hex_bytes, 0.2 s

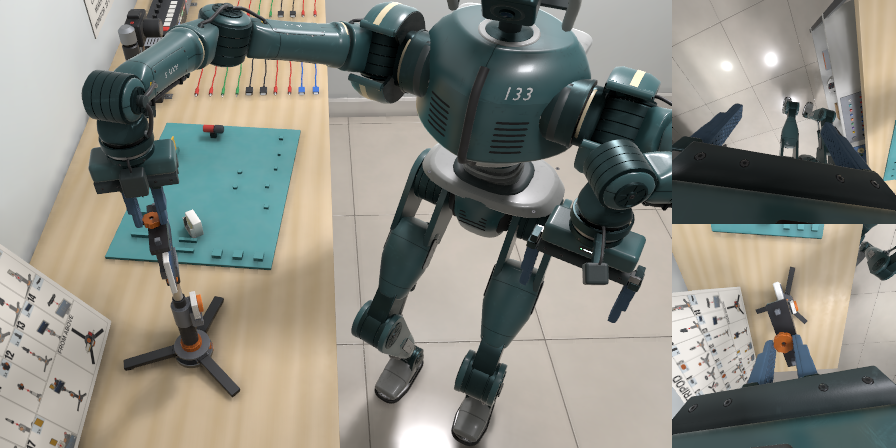R -277 665 670, 1 100 -1, 98 -1 19, 25. L 312 672 531, 0 100 0, -85 0 53, 110. Base. Camera 1025, 0 71 70, 100 0 0

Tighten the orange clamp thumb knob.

800800800800800800A2E800800800800800800000800800800
